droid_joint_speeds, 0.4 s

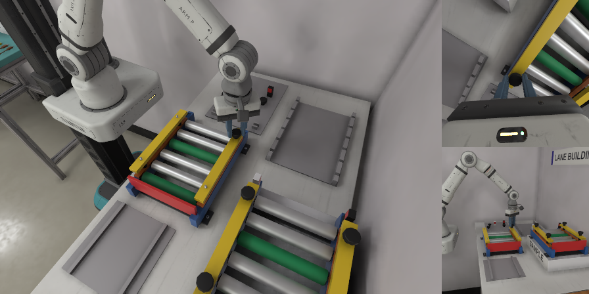R joints -5 28 105 0 47 -127, 576 43 976, -1 0 -100, -75 -66 0, 28. Torso joints 522. Base. Camera 797 -386 1501, -34 53 -78, 86 51 -3

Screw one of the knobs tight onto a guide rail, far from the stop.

[-0.01, 0.00, 0.00, -0.03, 0.00, 2.11, 1.00, 0.000, 0.000, 0.000, 0.000]
